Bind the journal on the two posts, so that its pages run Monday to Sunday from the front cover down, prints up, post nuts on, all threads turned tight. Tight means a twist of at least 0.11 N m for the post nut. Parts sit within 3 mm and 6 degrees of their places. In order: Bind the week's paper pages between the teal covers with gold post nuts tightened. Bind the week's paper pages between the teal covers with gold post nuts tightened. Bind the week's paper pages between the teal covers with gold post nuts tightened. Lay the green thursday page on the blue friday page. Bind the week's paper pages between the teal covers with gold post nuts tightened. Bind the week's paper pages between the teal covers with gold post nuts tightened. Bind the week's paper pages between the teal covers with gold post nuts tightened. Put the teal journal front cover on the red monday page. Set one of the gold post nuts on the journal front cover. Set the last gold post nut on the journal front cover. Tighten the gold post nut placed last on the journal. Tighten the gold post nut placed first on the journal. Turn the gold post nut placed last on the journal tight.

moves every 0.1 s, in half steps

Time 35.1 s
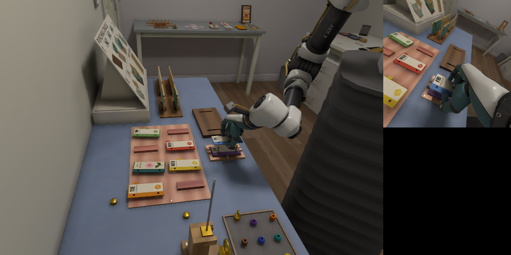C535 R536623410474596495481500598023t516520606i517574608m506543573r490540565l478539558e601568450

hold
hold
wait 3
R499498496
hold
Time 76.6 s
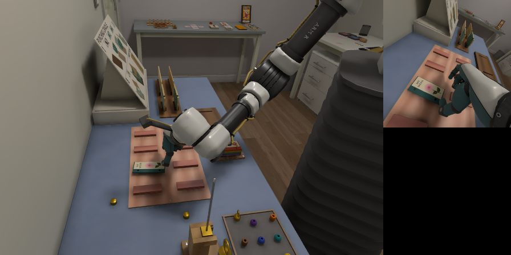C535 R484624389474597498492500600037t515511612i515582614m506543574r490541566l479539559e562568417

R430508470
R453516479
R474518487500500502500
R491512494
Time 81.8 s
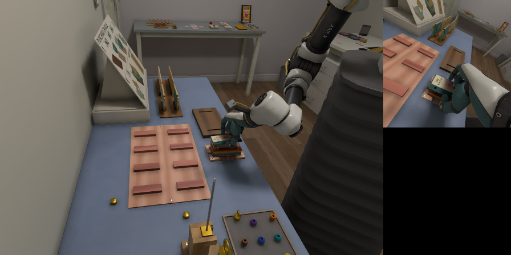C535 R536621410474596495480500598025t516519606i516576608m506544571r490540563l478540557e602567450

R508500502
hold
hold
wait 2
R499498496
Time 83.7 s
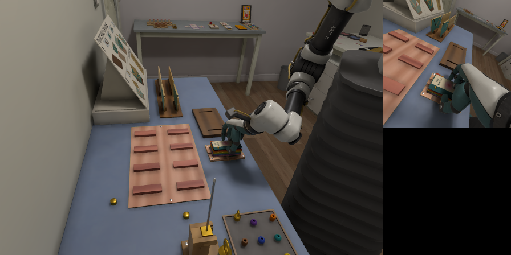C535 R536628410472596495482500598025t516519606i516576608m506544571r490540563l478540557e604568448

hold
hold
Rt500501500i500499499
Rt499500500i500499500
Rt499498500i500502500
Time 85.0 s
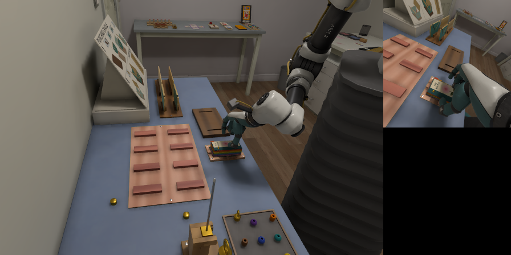C535 R537621411472596495482500598037t515511613i515583614m506544574r490540566l478540559e603567450

hold
R499498496t501505495i501494494
R486494487t502512494i502488494
R472490478i501489495
R454488466500492500500t501509498i501492499
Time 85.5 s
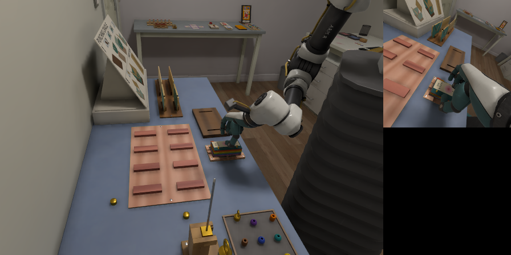C535 R534620408472596495482500598021t517521607i517572608m506544574r490540566l479539560e600568449

R441492458500484500500t499498499i500497499
R432496452500474500500t499499500i500498500
R425500446500468500500t500500499
R427502449500464500500t501503500
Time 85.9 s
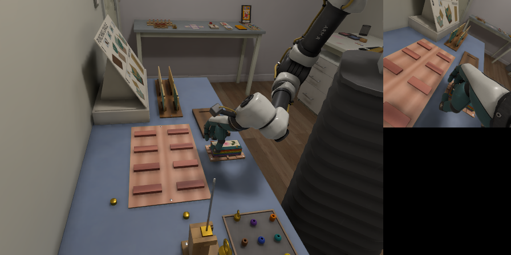C535 R521620400473596491468500595019t516522607i517568608m506544574r490540566l479539560e589570443

R432502452500464500500t501500500i500499500
R437500457500464500500t500502500i500496499m500500499r500500499l500500499
R441500460500464500500t500501500i500499500m500500501r499500500l500501500
R441500460500464502500t500504499i500497499m500500499r500500499l500500499
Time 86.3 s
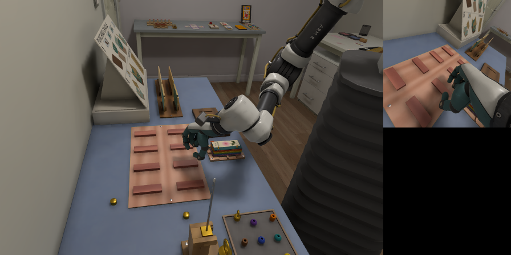C535 R505621389478596484442500581015t517525606i517566607m506544574r490540565l479539559e580569440

R441500458500462502500t500502500i500502500m500500501r500500501l500500501
R443500460500464500500
R443502460500464500500
R443500460500464502500
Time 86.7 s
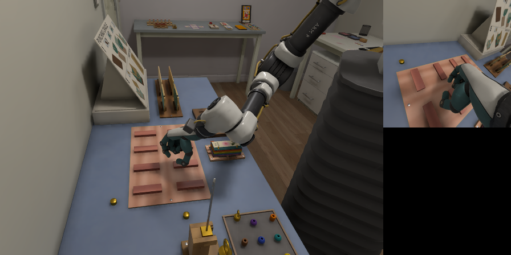C535 R492622380483596478422500562014t517527606i517568607m506544574r490540566l479539560e572568437

R443500460500464502500
R439500457500462500500
R436502455500462500500
R430502452500464500500
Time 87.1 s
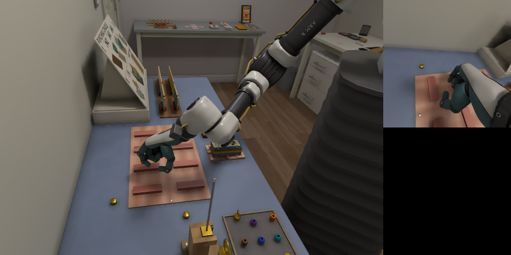C535 R479622371490596475408500539014t517527606i517568607m506544574r490540566l479539560e564566432

R428502449500464500500
R425508448500468502500
R425518448500472502500
R439530457500484500500
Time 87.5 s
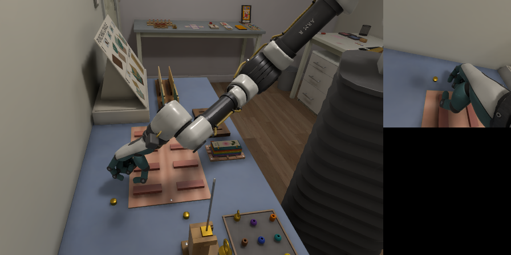C535 R463625361496596473401500515014t517527606i517568607m506544574r490540566l479539560e555564416

R456536467500494500500
R474534477
R485526485
R495512493
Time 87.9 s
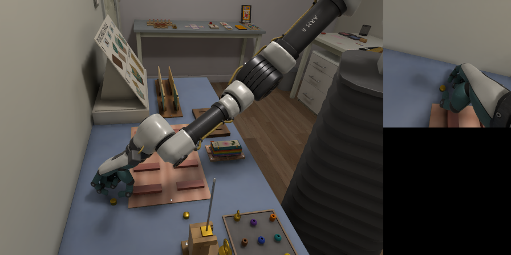C535 R456633355497596473401501512014t517527606i517568607m506544574r490540566l479539560e550560400

hold
hold
R504496501
R504498501
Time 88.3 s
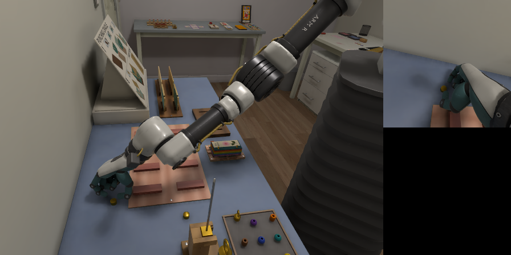C535 R455633355497596473401500512014t517527606i517568607m506544574r490540566l479539560e550559399

R503506496
R503512494
R503514494
R505512497
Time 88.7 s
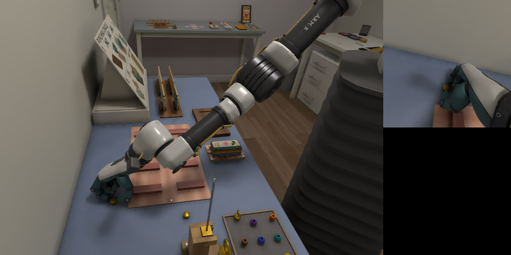C535 R455636354497596473401500513014t517527606i517568607m506544574r490540566l479539560e549558395

R505504497
hold
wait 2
Rt501499500
R504496503
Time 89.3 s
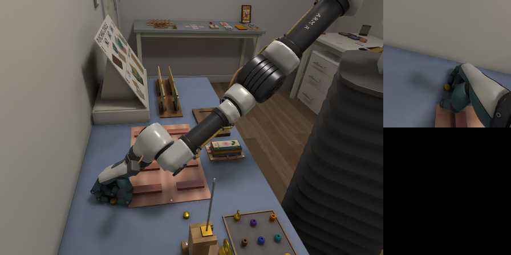C535 R455637354497596473401500513014t517527606i517568607m506544574r490540566l479539560e549557393

R505494505
hold
R506494503
hold
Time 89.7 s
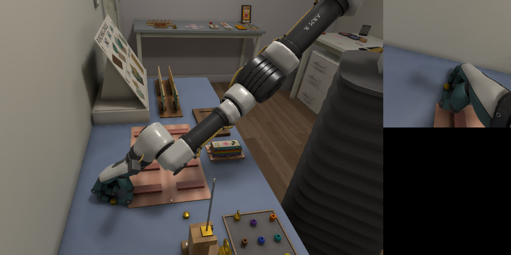C535 R456637354497596473401500513015t518526606i517568607m506544574r490540566l479539560e550558394

hold
Rt500503500i500497500
Rt499505500i500495500
Rt500504500
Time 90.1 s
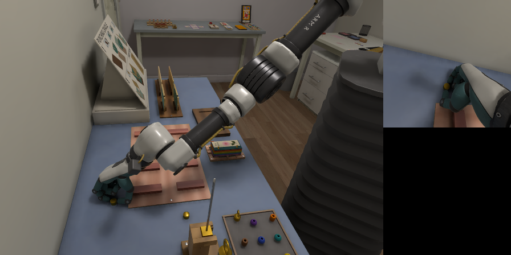C535 R456637354497596473401500513010t517529606i518565608m506544574r490540566l479539560e550558395

Rt500503500i501495500
hold
Rt500502500i500497500
Rt500502500
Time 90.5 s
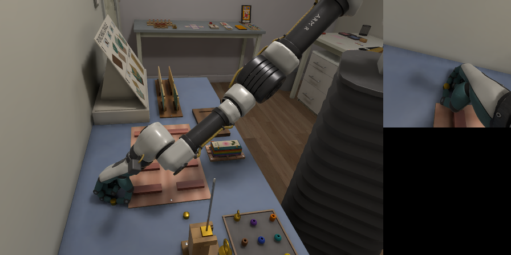C535 R456637354497596473401500513005t518532607i518561608m506544574r490540566l479539560e550558394

R504494501t500498500
R502484500t500500499i500497499m500500499r500500498l500500499
R502474502m500500497r500500497l501500497
R502460500t500502499m500500497r500500497
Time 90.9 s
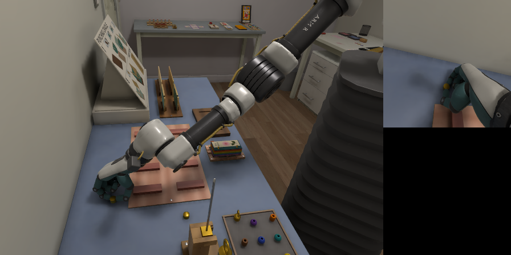C535 R456634354497596473401500513005t517531606i518560608m506544572r490540564l479539558e550559397

R504450501i500498499m500500497r500500497l501500497
R504440501i500497499m500500497
R504436501r500501498l500501498
R504442499t500502499
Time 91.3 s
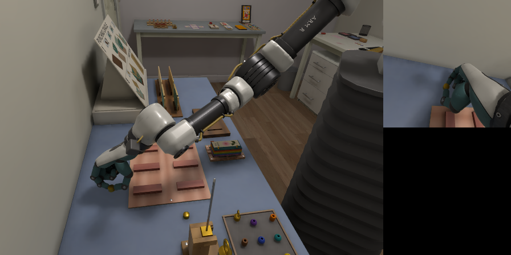C535 R456622354497596473401500513004t518532606i518559608m506544569r490541561l479540555e550561406

R502456500m500500499
R502474498
hold
hold
hold
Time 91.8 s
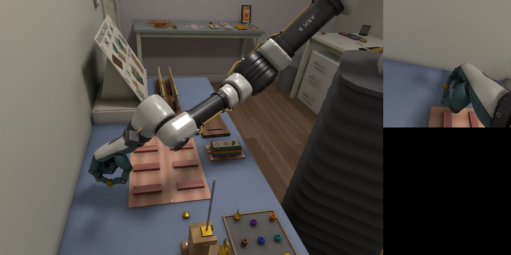C535 R456618354497596473401500513003t518533606i518559608m506544568r490541561l479540555e550560408

hold
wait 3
B496501499
R502498500 B484504494
B469509488
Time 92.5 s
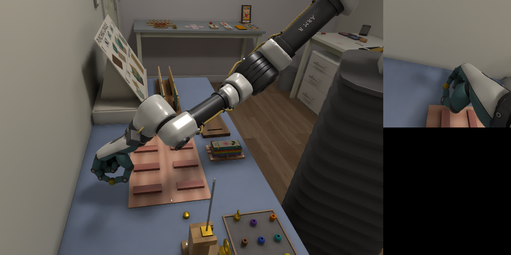C535 R457619358497596474401501514003t518533606i518559608m506544568r490541561l479540555e552560411

B456513484
R512484511498500502500 B450515482
R507490505 B451514482
B460511485
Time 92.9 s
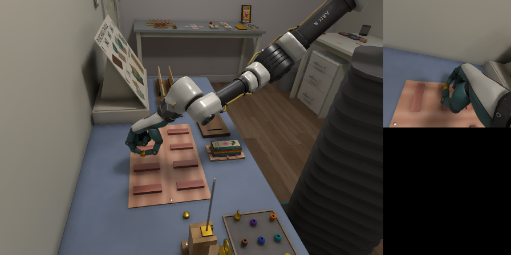C535 R474617385495596472402500519003t518533606i518559608m506544568r490541561l479540555e568560431

B475507491
hold
hold
hold
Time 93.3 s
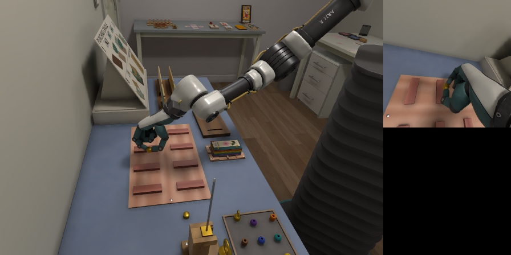C535 R475619387495596473402501520003t518533606i518559608m506544568r490541561l479540555e573560434

hold
Rt500501500i501496498m500500499r500501499l500500499
hold
hold
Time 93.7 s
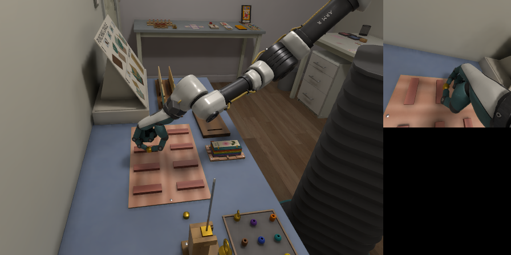C535 R475618388495596473402500520004t518533607i518559608m506544567r490542560l479540554e573560435

hold
Rt500501499i500497498
hold
Ri500497499m500500501l500500501
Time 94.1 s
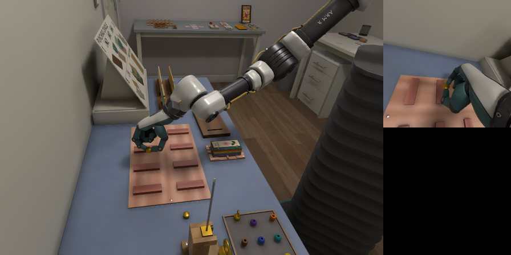C535 R475618388495596473402501520004t518533606i518559608m506544567r490542560l479540554e573560435

R515496505
R533496510i501496498
R553496519m500500499l501500500
R569496524i501497498
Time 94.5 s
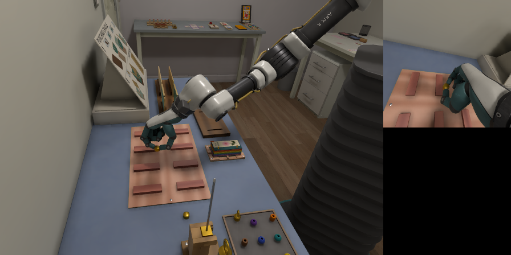C535 R483618391495596473402500520004t518533606i518559608m506543568r490542560l479540555e576562442

R584498529
R594498531500498500500
R601500534500496500500i500496498
R603500535500494500500l500500499
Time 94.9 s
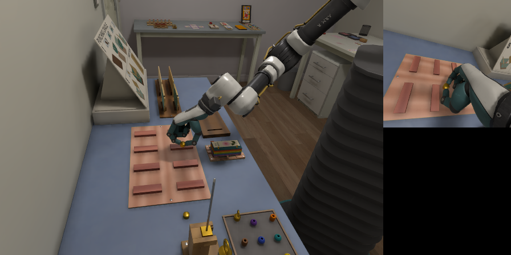C535 R503619398495596473402500518004t518533606i518559607m506543567r490542560l479540555e586563461

R602500532m500501499r500500499
R600500532500496498500
R590502530
R579504526500498500500
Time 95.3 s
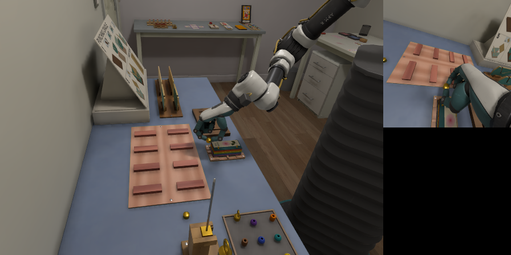C535 R523619405495596473401500516004t518533606i518559607m506544566r490542559l479540554e597560476

R558510517
R541514510
R522510504
hold
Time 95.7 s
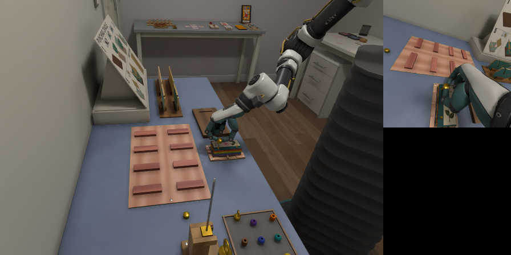C535 R530621407495596473401500516004t518533606i518559607m506544566r490542559l479540554e604560480

hold
hold
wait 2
R501498496
hold
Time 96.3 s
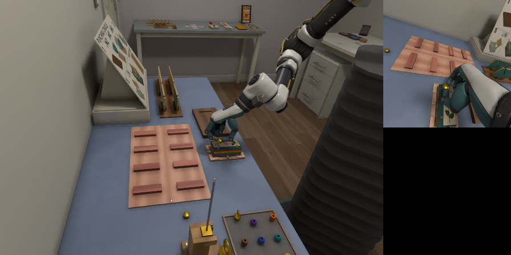C535 R530622407495596473401500516004t518533606i518559607m506544566r490542559l479540554e604560480

hold
R500506492
R498514487
R500514490
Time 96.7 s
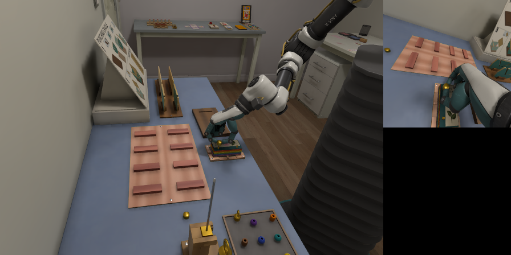C535 R530623406495596473401500516004t518533606i518559607m506544566r490542559l479540554e606562478

R501510494
R500508498
R500504498
R500502498
